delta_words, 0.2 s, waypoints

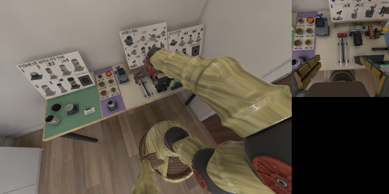R 1 535 453, -15 92 37, 93 0 38, 132. Base. Camera 758, 0 87 49, 100 0 0

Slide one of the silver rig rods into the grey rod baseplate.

R down 11 B500500500
